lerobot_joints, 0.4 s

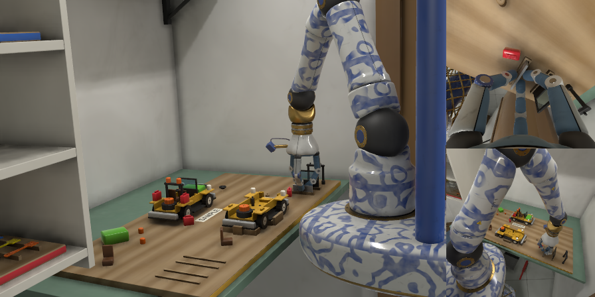R joints 43 24 -1 122 1 34 45, 338 -266 42, 1 0 -100, 0 -100 0, 10, tips 0 -15 146, 11 7 147, -9 6 146. Torso joints 485. Base. Camera -203 1212 471, 46 -86 -20, -89 -46 -6
{"j1.pos": 43.4, "j2.pos": 23.7, "j3.pos": -0.6, "j4.pos": 121.7, "j5.pos": 1.3, "j6.pos": 34.0, "j7.pos": 45.1, "grip.pos": 7, "thumb_x.pos": 0.0, "thumb_y.pos": -15.4, "thumb_z.pos": 146.5, "index_x.pos": 10.9, "index_y.pos": 6.9, "index_z.pos": 146.5, "middle_x.pos": -9.4, "middle_y.pos": 5.6, "middle_z.pos": 146.4, "t1.pos": 485.1, "forward.pos": 0.0, "left.pos": 0.0, "turn_left.pos": 0.0}

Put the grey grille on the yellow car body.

{"j1.pos": 43.4, "j2.pos": 23.7, "j3.pos": -0.7, "j4.pos": 121.7, "j5.pos": 1.3, "j6.pos": 34.0, "j7.pos": 45.1, "grip.pos": 5, "thumb_x.pos": 0.0, "thumb_y.pos": -15.4, "thumb_z.pos": 146.7, "index_x.pos": 11.0, "index_y.pos": 6.6, "index_z.pos": 146.9, "middle_x.pos": -4.7, "middle_y.pos": 2.2, "middle_z.pos": 146.5, "t1.pos": 485.0, "forward.pos": 0.1, "left.pos": 0.1, "turn_left.pos": 0.0}
